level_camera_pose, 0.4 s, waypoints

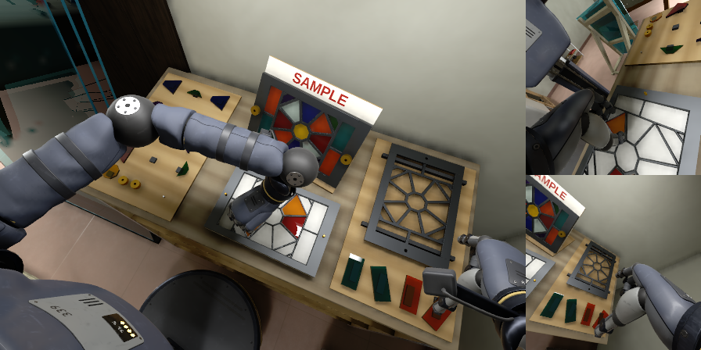R 278 459 46, 0 100 0, 54 0 84, 72, tips 15 -12 123, 15 106 124, 6 44 74, -10 40 66, -21 39 60. L -50 654 199, -1 100 2, 90 0 43, 25, tips 15 -19 124, 15 -74 125, 7 -43 74, -10 -41 66, -21 -39 59. Base. Camera 708, -2 91 42, 100 3 0
R570615262500600500554500584072t500500500i500500500m500500500r500500500l500500500 L488663300499600502590500543025t500500500i500500500m500500500r500500500l500500500 B500500500

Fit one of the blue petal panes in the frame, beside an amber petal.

R569615262500600500554500584072 L479662316500600501556499583025m500500499
